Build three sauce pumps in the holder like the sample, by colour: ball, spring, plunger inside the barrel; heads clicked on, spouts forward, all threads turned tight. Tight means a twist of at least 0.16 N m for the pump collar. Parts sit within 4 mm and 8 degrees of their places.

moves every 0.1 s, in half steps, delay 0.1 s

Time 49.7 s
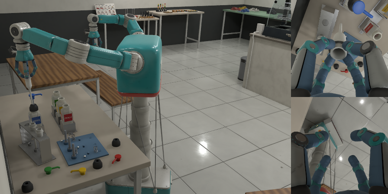C523 R405636798500600500596500529049t500469623i531500623m500531623r469500623e471590828 L360618587500600500471501596020t500515623i518500624m500481623r484500622e427585565

L512448594r511500495
L513472600e480476537
L512500602
L512520604
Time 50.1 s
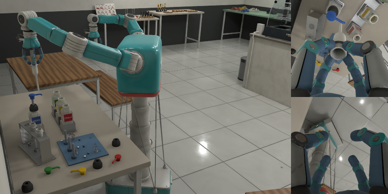C523 R405636798500600500596500529049t500469623i531500623m500531623r469500623e471590828 L362609605500600500471500596020t500515623i518500624m500481623r484500622e423579573

L512532602
L512532602
L512532602
L514532605
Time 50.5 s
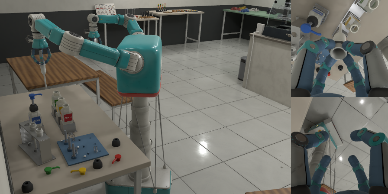C523 R405636798500600500596500529049t500469623i531500623m500531623r469500623e471590828 L365616630500600500471500596020t500515623i518500624m500481623r484500622e417580580

L514532605t500489495i483499491r510499496
L513530600
L511530590500500502500
L510530573
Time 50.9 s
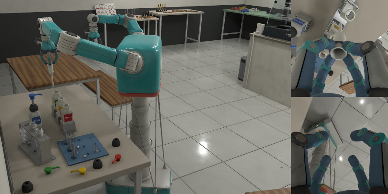C523 R405636798500600500596500529049t500469623i531500623m500531623r469500623e471590828 L368624652501600500471500596020t500515623i518500624m500481623r483500623e411582592

L507528546
L502526519
L501514504
hold
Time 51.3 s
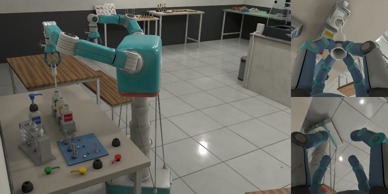C523 R405636798500600500596500529049t500469623i531500623m500531623r469500623e471590828 L369630660500600500471500596020t500515623i518500624m500481623r483500623e408584599

hold
hold
hold
L503510496i483499491m500516492r510499496
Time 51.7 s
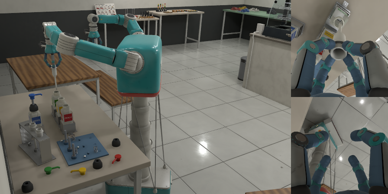C523 R405636798500600500596500529049t500469623i531500623m500531623r469500623e471590828 L369630660500600500471500596020t500515623i518500624m500481623r483500623e407585599

L503524496i483499491r510499496e499506494
L501544496i483499491r510499496
L500560498i483499491r510499496
L502578498t500489494i483499491r510499496
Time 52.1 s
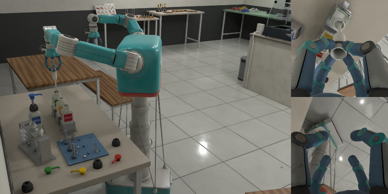C523 R405636798500600500596500529049t500469623i531500623m500531623r469500623e471590828 L369638660500600500471500596020t500515623i518500624m500481623r483500623e407586598

L502582500i483499491r510499496
L502570500i483499491r510499496
L502548500i483498491r510499496
L502536500i483498491r510499496
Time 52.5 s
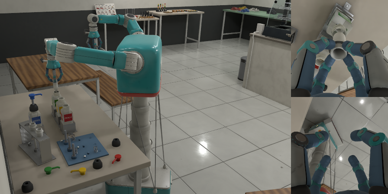C523 R405636798500600500596500529049t500469623i531500623m500531623r469500623e471590828 L369654660500600500471500596020t500515623i518500624m500481623r483500623e405595597

L502538498i483498491r510499496
L502544498i483498491r510499496
L502548498i483498491r510499496
L502538500i482498491r510499496
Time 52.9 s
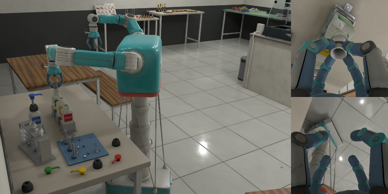C523 R405636798500600500596500529049t500469623i531500623m500531623r469500623e471590828 L369663660500600500471500596020t500515623i518500624m500481623r483500623e404599597

L502524500i482498491r510498496
L502510500i482498491r510498496
Li483498491r510498496
Lt500487493i481498489m500518491r512498495
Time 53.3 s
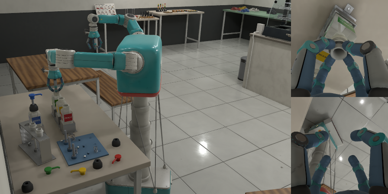C523 R405636798500600500596500529049t500469623i531500623m500531623r469500623e471590828 L369668660500600500471500596020t500515623i518500624m500482623r483500623e404603597

Lt500486493i479498488m500520490r514498494
Lt500489494i483499491m500516492r511499495
Lt500496499i494499498m500506498r504500499
L502500500500502500500t500501500i501500500m500499500r499500500
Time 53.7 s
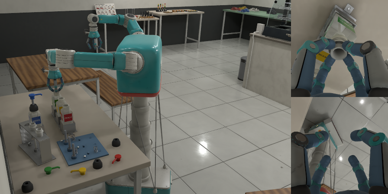C523 R405636798500600500596500529049t500469623i531500623m500531623r469500623e471590828 L369668660500600500471500596020t500515623i518500624m500482623r483500623e404603597

Lt500502500i502500500m500498500r498500500
L502498498500500500500t500503500i504500500m500497500r496500500
L502488498t500504500i505500500m500496500r495500500
L501472496t500507499i505500499m500494500r493500500
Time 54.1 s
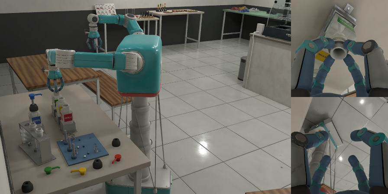C523 R405636798500600500596500529049t500469623i531500623m500531623r469500623e471590828 L369668660500600500471500596026t500518623i521500624m500479623r481500623e404603597

L500452488m500497500r496500500
L502442470
L502448439t500502500i501500500
L503460413
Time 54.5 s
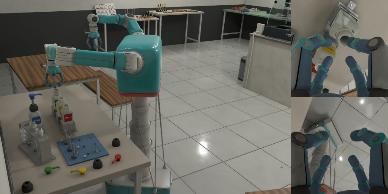C523 R405636798500600500596500529049t500469623i531500623m500531623r469500623e471590828 L369658655500600500471500596035t500524622i525500623m500475623r476500623e405598594

L504466397e539474424
L504466395r499500500e543478427
L504464395e546484430
L504468395500498498500e547488436
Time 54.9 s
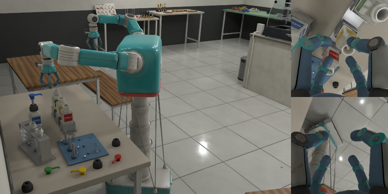C523 R405636798500600499596500529049t500469623i531500623m500531623r469500623e471590828 L369651634499600500471499596036t500525623i525500623m500475623r476500623e413593578

L503468393
L502470394t500501500i501500500m500499500r499500500
L505478393
L503492393
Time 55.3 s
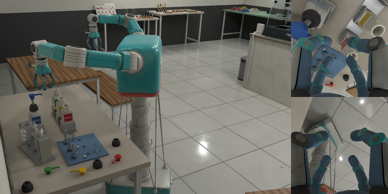C523 R405636798500600500596500529049t500469623i531500623m500531623r469500623e471590828 L369645610500600501471499596037t500525623i525500623m500475623r475500623e424591565

L502510394
L502524394r499500500
L504532397
L504536397
